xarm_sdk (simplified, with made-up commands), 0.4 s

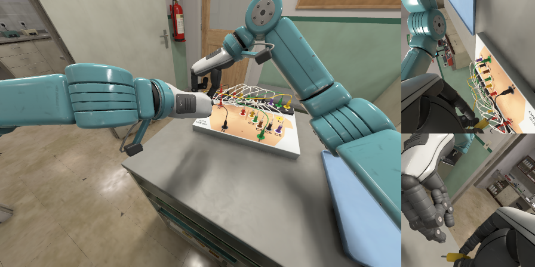R 565 -4 192, 0 12 -99, 8 99 12, 1, tips 15 35 124, 17 57 126, 6 45 63. L 515 13 196, 87 0 -50, 0 100 0, 8, tips 15 -31 124, 16 -63 126, 7 -44 68. Base. Head 0 43. Camera 202 0 390, 73 0 -68, 0 -100 0
right.set_servo_cartesian([564.5, -4.3, 192.1, 173.4, -0.7, 175.7])
right.set_gripper_position(5)
right.move_thumb(15.1, 35.2, 124.3)
right.move_index(16.6, 56.6, 125.8)
right.move_middle(6.4, 45.0, 63.0)
left.set_servo_cartesian([514.9, 13.3, 195.9, 179.7, 59.9, 179.8])
left.set_gripper_position(72)
left.move_thumb(15.4, -30.6, 124.2)
left.move_index(15.9, -63.3, 125.6)
left.move_middle(6.5, -44.2, 68.4)
base.move(0.0, 0.0, 0.0)
head.move(0.0, 43.0)

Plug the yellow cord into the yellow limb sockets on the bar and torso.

right.set_servo_cartesian([581.4, -58.4, 182.8, 175.1, 4.4, 172.4])
right.set_gripper_position(0)
right.move_thumb(16.7, 50.6, 118.5)
right.move_index(19.1, 39.3, 119.0)
right.move_middle(6.3, 45.0, 63.0)
left.set_servo_cartesian([516.0, 43.0, 197.2, 179.8, 59.7, 178.9])
left.set_gripper_position(65)
left.move_thumb(15.6, -30.7, 124.2)
left.move_index(15.1, -62.7, 125.5)
left.move_middle(6.6, -43.0, 73.3)
base.move(0.0, -0.1, 0.0)
head.move(0.2, 42.9)
